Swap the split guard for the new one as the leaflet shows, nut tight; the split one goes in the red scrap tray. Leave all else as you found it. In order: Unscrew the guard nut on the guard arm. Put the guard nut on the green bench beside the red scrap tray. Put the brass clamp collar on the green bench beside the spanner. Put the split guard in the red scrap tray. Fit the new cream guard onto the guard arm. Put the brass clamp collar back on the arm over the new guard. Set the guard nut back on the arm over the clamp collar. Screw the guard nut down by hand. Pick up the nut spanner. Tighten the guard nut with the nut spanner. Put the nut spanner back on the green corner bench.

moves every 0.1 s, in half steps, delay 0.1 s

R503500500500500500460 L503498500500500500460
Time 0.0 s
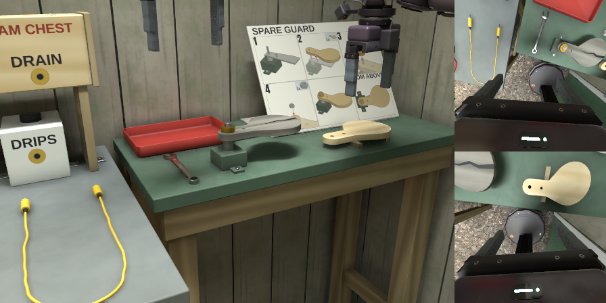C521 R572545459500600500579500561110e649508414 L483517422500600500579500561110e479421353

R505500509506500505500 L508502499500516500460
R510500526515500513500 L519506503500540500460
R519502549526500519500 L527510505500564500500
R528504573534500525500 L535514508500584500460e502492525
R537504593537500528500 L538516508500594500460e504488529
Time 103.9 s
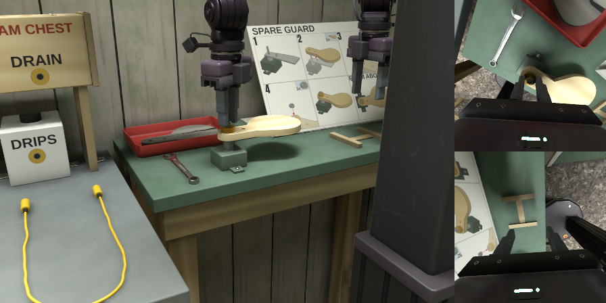C521 R580553482500600500542500409064e640440473 L499559453500600500558500581020e448440431

L499498497500456500500
L497498496500416500500
L497500496500398500500
L499500497502394501500
L499500497502394501500
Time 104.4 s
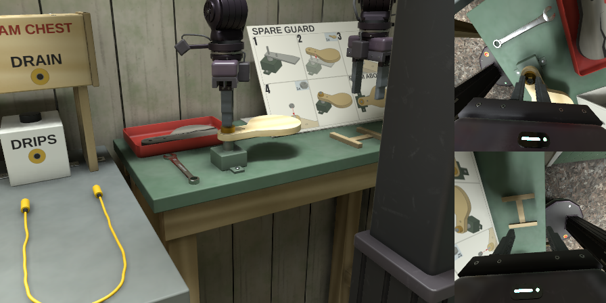C521 R579553482500600500542500409064e640440473 L499559452500600500488500599020e444447426

L499500497500396500500
L499500497500396500500
L499498497500396500500
L499498497502396501500
L499500497502396501500
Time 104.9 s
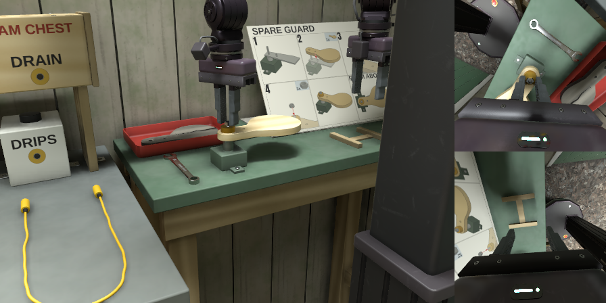C521 R580553482500600500542500409064e640440473 L499559453500600500415500552020e442454422

L500500496500396500500
L499500497500394500500
L499498497500394500500e500522487
L499498497500396500500
L499500497502396501500
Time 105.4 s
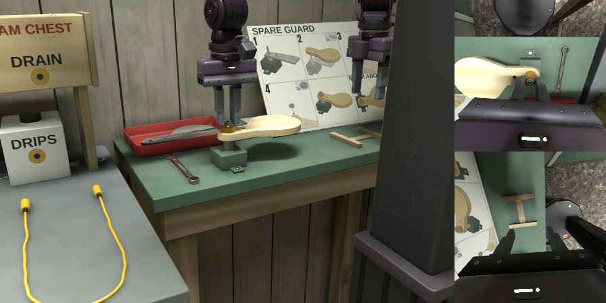C521 R579553482500600500542500409064e640440473 L499559452500600500410500456020e440462417

L499500497500396500500
L501498498500396500500e504516493
L501498498500396500500e504502502
L501500498500396500500e501500503
L499500497500394500500e501498503
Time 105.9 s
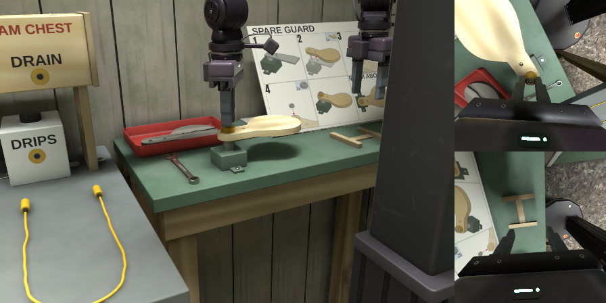C521 R579553482500600500542500409064e640440473 L499559452500600500489500401020e441467414

L499498497500396500500e502500501
L499498497500396500500e503498504
L497500496500394500500e501500503
L499498497500394500500e503498504
L499498497500396500500
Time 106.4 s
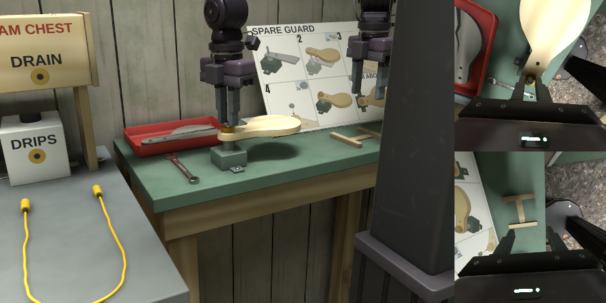C521 R580553482500600500542500409064e640440473 L499559453500600500579500438020e440467414

L499500497500404500500e503498504
L499500497500440500500
L499498497500478500500
L500500496500496500500
L499498497500502500480
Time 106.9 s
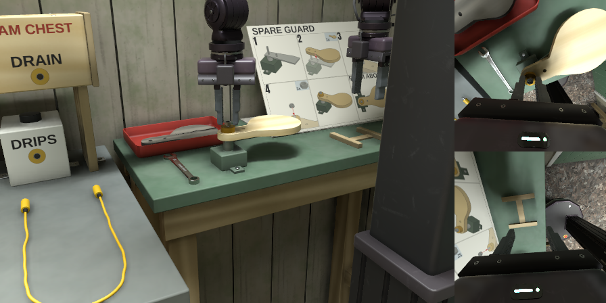C521 R580553482500600500542500409064e640440473 L499559452500600500600500491020e441467414

L499498497500502500500
hold
hold
hold
hold
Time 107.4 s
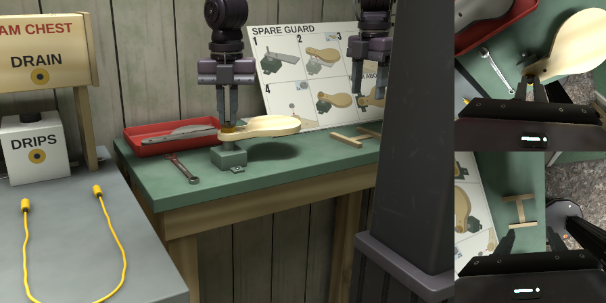C521 R579553482500600500542500409064e640440473 L499559452500600500599500490012e441467414

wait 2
L499500497500544500500e499486511
L499500497500590500500
L499500497500604500500
L499500497500604500500e502472519
L499500497500604500500
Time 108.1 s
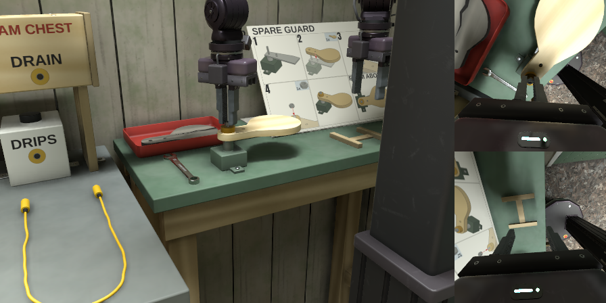C521 R580553482500600500542500409064e640440473 L499559452500600500580500440012e441463417

L499500497500604500500
L499500497500604500500e505472518
L499500497500604500500
L499500497500606500500
L499500497500606500500e510468520
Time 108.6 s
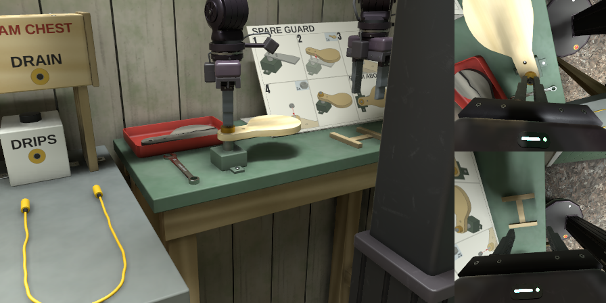C521 R579553482500600500542500409064e640440473 L499559452500600500493500400012e442455422

L499500497500604500500
L499500497500604500500
L499500497500604500500
L498500499500604500500e516466521
L498500499500606500500
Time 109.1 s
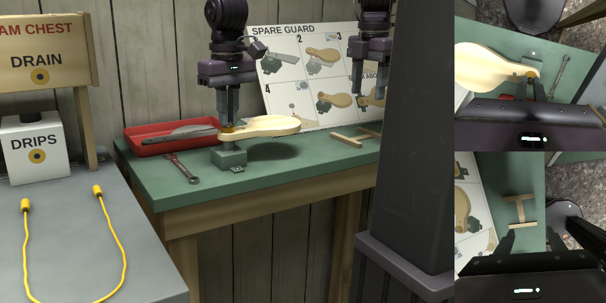C521 R580553482500600500542500409064e640440473 L499559452500600500412500453012e444447427

L498500499500606500500e509484509
L498500499500604500500e500500500
L498500499501604498500e502500501
L499500497501604498500e500500500
L499500497500606500500e499506497
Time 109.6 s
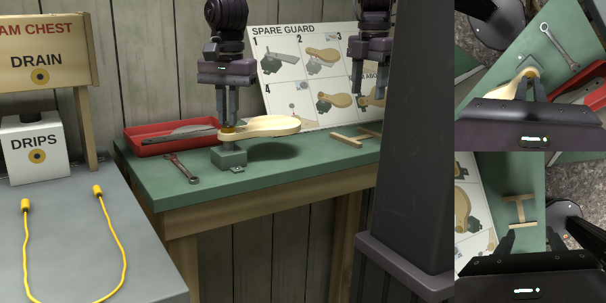C521 R579553482500600500542500409064e640440473 L499559452500600500413500549012e447442429

L501500498500606500500e502500501
L501500498500604500500e502500501
L501500498500604500500e500504500
L501500498500606500500e502500501
L501500498500604500500
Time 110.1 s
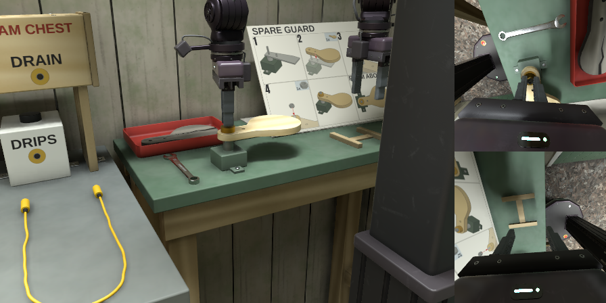C521 R579553482500600500542500409064e640440473 L499559452500600500495500600012e446443429

L499500497501596498510
L499500497500560500508
L499500497500522500500
hold
hold
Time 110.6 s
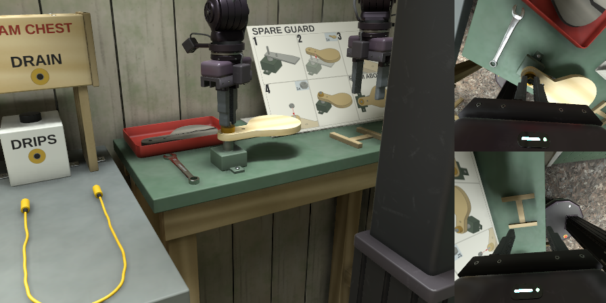C521 R580553482500600500542500409064e640440473 L499559452500600500559500581017e449439431

hold
L499498497500492500500
L499498497500454500500
L499498497500414500500
L499500497500398500500
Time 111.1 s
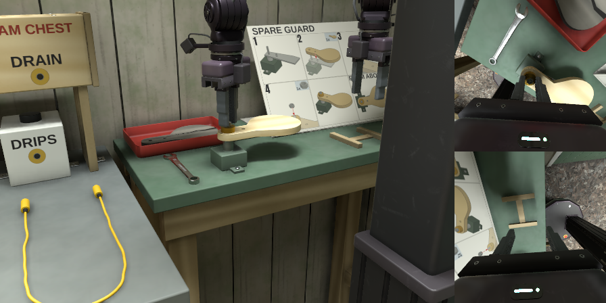C521 R580553482500600500542500409064e640440473 L499559453500600500546500589020e448440431

L499500497500396500500
L499500497500396500500
L499498497502396501500
L499498497502396501500
L499500497500394500500
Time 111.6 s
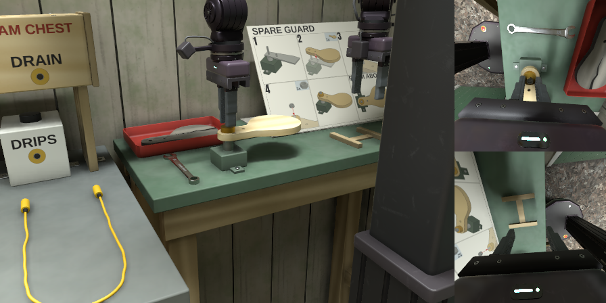C521 R579553482500600500542500409064e640440473 L499559452500600500442500582020e442451424

L499500497500394500500
L499500497500396500500e495524487
L499500497502396501500
L499498497502396501500
L499498497500396500500
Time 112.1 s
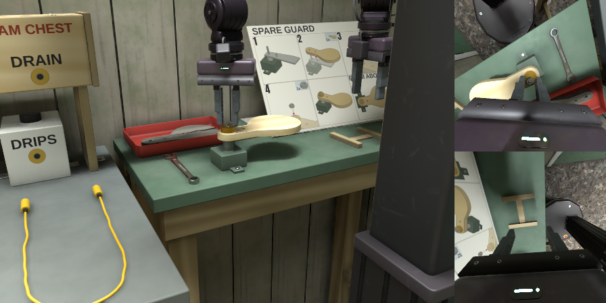C521 R579553482500600500542500409064e640440473 L499559453500600500400500505020e441457420

L499500497500394500500
L499500497500394500500
L499500497500396500500
L499500497500396500500
L499498497500396500500e504514493
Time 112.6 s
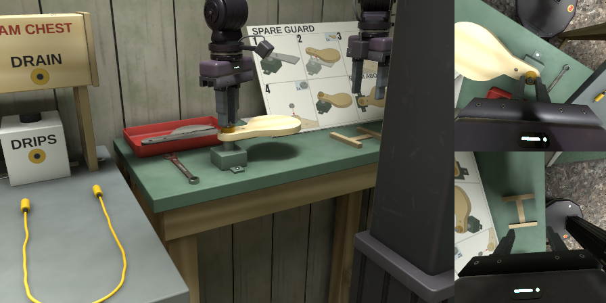C521 R579553482500600500542500409064e640440473 L499559453500600500443500418020e441465415

L499498497500396500500e503498504
L501498498502394501500e503498504
L501500498500396500500e503498504
L500500496500396500500e501500503
L499498497500396500500e501498503
